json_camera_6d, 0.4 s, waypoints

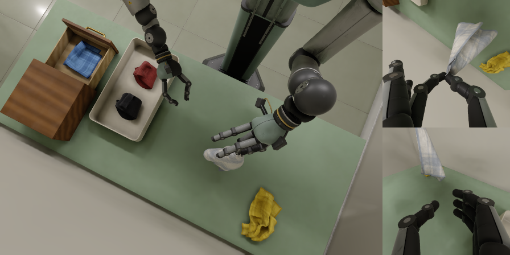R -42 -109 808, 36 90 26, -92 38 -5, 27, tips 0 -23 145, 23 21 146, 0 22 147, -23 21 146. L 143 67 599, -49 56 67, 87 21 45, 0, tips 0 6 142, 23 -89 140, 0 -6 148, -23 -78 145. Base. Camera 1783, 0 -14 -99
{"right": {"position": [-0.042, -0.109, 0.808], "rotation": [0.147, 0.223, -0.964, -0.922, 0.385, -0.052], "gripper": 0.027, "thumb": [0.000, -0.023, 0.145], "index": [0.023, 0.021, 0.146], "middle": [0.000, 0.022, 0.147], "ring": [-0.023, 0.021, 0.146]}, "left": {"position": [0.143, 0.067, 0.599], "rotation": [-0.114, -0.805, 0.582, 0.866, 0.207, 0.455], "gripper": 0.000, "thumb": [0.000, 0.006, 0.142], "index": [0.023, -0.089, 0.140], "middle": [0.000, -0.006, 0.148], "ring": [-0.023, -0.078, 0.145]}, "base": [0.000, 0.000, 0.000]}

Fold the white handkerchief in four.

{"right": {"position": [-0.042, -0.109, 0.808], "rotation": [0.148, 0.223, -0.964, -0.921, 0.385, -0.052], "gripper": 0.027, "thumb": [0.000, -0.023, 0.145], "index": [0.023, 0.021, 0.146], "middle": [0.000, 0.022, 0.147], "ring": [-0.023, 0.022, 0.146]}, "left": {"position": [0.101, 0.052, 0.589], "rotation": [0.112, -0.726, 0.679, 0.863, 0.410, 0.296], "gripper": 0.000, "thumb": [0.000, -0.016, 0.129], "index": [0.023, -0.089, 0.140], "middle": [0.000, 0.036, 0.116], "ring": [-0.023, -0.078, 0.145]}, "base": [0.000, 0.000, 0.000]}
